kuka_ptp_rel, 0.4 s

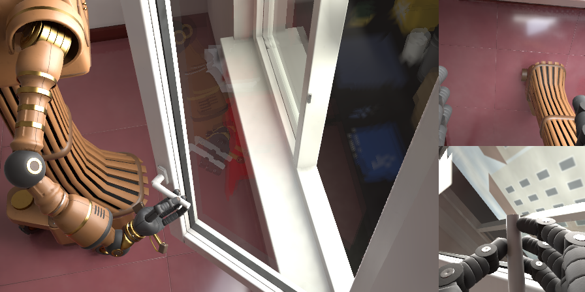R joints -49 68 75 -118 -93 42, 355 -657 1119, 80 9 60, 49 47 -73, 10, tips 0 -11 143, 23 14 145, 0 17 147, -23 8 144. L joints -11 140 121 -49 56 -67, 437 367 1225, 0 0 -100, 0 -100 0, 126, tips 0 76 145, 23 -74 147, 0 -74 147, -23 -74 147. Torso joints 854. Camera 371 -1436 2415, 8 58 -81, 98 -17 -3

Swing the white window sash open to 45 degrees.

R: PTP_REL {A1 0.24, A2 -0.16, A3 -1.47, A4 -0.34, A5 -0.65, A6 1.95}
R: GRIP(0.0)
R: SET_thumb({thumb_x 0.0, thumb_y 1.7, thumb_z -1.3})
R: SET_index({index_x 0.0, index_y 0.2, index_z 1.1})
R: SET_middle({middle_x 0.0, middle_y -1.1, middle_z -0.8})
R: SET_ring({ring_x 0.0, ring_y -1.3, ring_z -0.2})
L: PTP_REL {A1 -0.12, A2 0.44, A3 0.00, A4 0.37, A5 -0.25, A6 -0.12}
